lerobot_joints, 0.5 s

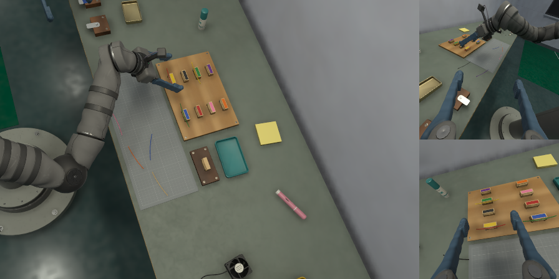R joints 44 25 -52 97 40 -91 -95, 691 -136 877, 72 -2 -69, -8 -100 -6, 104. L joints 36 69 -53 119 128 -42 138, 459 143 955, 23 -87 -44, -95 -29 7, 124. Camera 377 -705 1973, 28 26 -92, 90 -41 15
{"right_j1.pos": 44.1, "right_j2.pos": 25.0, "right_j3.pos": -52.4, "right_j4.pos": 96.6, "right_j5.pos": 40.0, "right_j6.pos": -91.1, "right_j7.pos": -95.5, "right_grip.pos": 84, "left_j1.pos": 36.1, "left_j2.pos": 68.7, "left_j3.pos": -53.0, "left_j4.pos": 119.3, "left_j5.pos": 127.7, "left_j6.pos": -41.7, "left_j7.pos": 138.0, "left_grip.pos": 100}

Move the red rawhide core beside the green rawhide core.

{"right_j1.pos": 46.2, "right_j2.pos": 22.6, "right_j3.pos": -53.1, "right_j4.pos": 93.2, "right_j5.pos": 42.7, "right_j6.pos": -94.7, "right_j7.pos": -96.9, "right_grip.pos": 84, "left_j1.pos": 36.1, "left_j2.pos": 68.7, "left_j3.pos": -52.9, "left_j4.pos": 119.2, "left_j5.pos": 127.8, "left_j6.pos": -41.7, "left_j7.pos": 137.9, "left_grip.pos": 100}
